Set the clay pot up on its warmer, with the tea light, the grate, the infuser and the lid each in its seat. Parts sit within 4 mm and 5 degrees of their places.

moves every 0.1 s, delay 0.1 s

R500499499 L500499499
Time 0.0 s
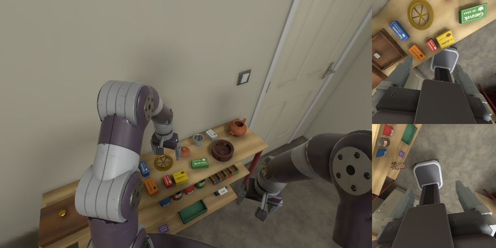C544 R562657314500600501596501472094e559541276 L482660368500600499596500472094e474551320

B501498503
B505494511
B511488523
B517483535
B523477545
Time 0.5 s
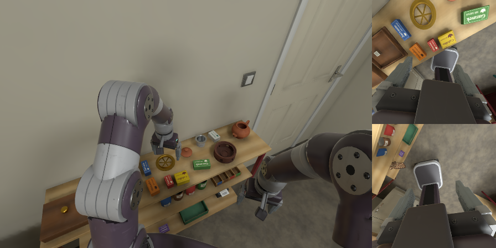C544 R562656314500600501596500472094e560541276 L482659368500600499596500472094e475551321

B528473554
B532469563
B535465570
B537463575
B540462579
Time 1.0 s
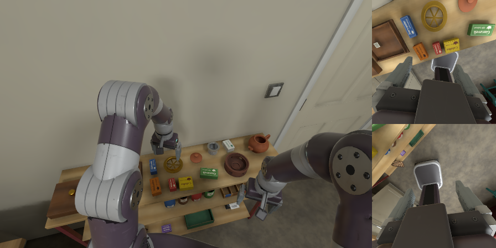C544 R562657314500600501596501472094e558541274 L482660368500600499596500472094e474551320

B541461580
B541461580
B540462578
B538464575
B535466570
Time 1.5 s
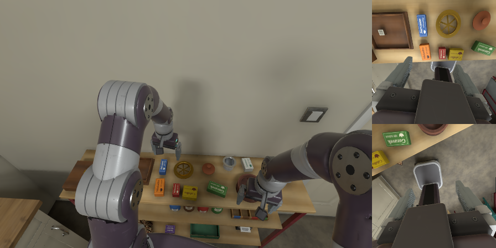C544 R561657314499600501596501472094e557541274 L481660368500600499596500472094e473551320

B531469562
B526473553
B522478544
B516483533
B511489522
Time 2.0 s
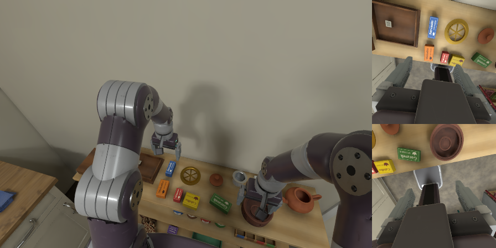C544 R561657314499600501596501472094e558541276 L481660367500600499596500472094e473551320

B505495511
hold
hold
hold
hold
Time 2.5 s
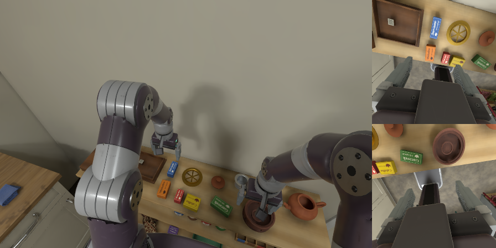C544 R562656314500600501596501472094e560541276 L482659368500600499596500472094e474551320

hold
B501503500
B503513500
B505527500
B507537500
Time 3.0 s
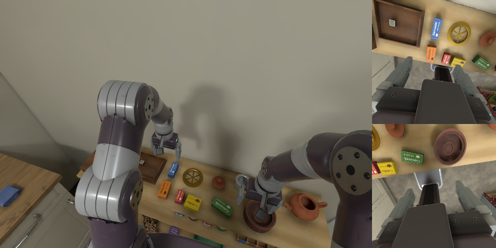C543 R561657314499600501596501472094e558541277 L481659368499600499596501472094e473551321

B508537500
B506526500
hold
hold
hold
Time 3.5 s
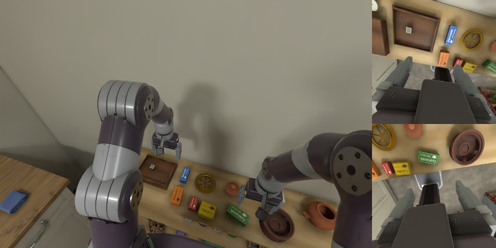C544 R563657313500600500596500472094e563541274 L484660367500600499596499472094e478551318

hold
hold
hold
hold
hold
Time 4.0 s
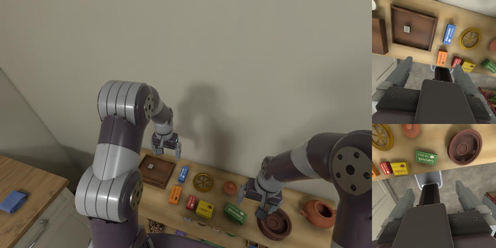C544 R562657314500600500596500472094e560541276 L482660368500600499596500472094e475551320

hold
hold
R511500495 L490506506501500500466
R523500492 L479513515502500499500
R534500488 L470519522503500499500
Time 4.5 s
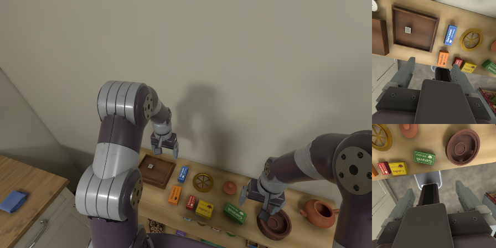C544 R565657313499600501596501472094e560541276 L479661370500600500596500472067e473552322

R543500485 L464523526503500499500
R548501482 L461525527504500500500
R549501482 L460525528504500500500
R550501482 L459525529505500500500
R550501482499500499500 L458526530505500499500
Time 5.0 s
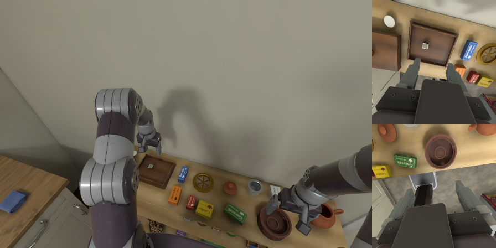C544 R588657305499600501596502472094e570541273 L460674384502600505596499472060e463563333

R550501482 L458526529505500499500
R551501482 L459526529505500500500
R551501482 L459526530505500500500
R551501482 L459526530504500500500
R551501482 L461526527503500500500
